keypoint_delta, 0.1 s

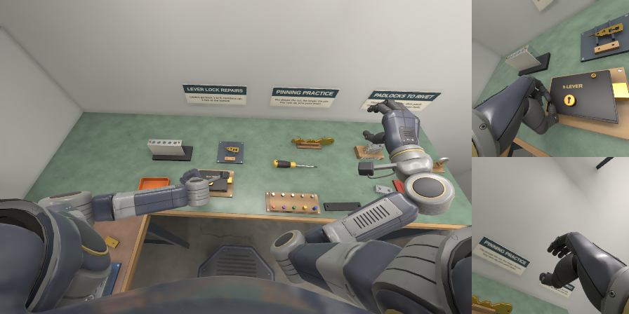R 382 384 357, 8 64 76, 7 -77 64, 50, tips 15 14 124, 21 79 126, 4 79 125, -12 80 122, -28 82 109. L -154 705 299, 0 100 1, 49 1 -87, 3, tips 19 -34 106, 18 -59 108, 7 -44 64, -10 -43 57, -22 -42 51. Base. Head 3 58. Camera 739, 0 85 53, 100 0 0

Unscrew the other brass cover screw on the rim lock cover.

R499500501500500499500500499t500500500i500500500m500500500r500500500l500500499 L499501501490499489512499506t498503500i500497500m500499507r500501504l501503506 B500500500
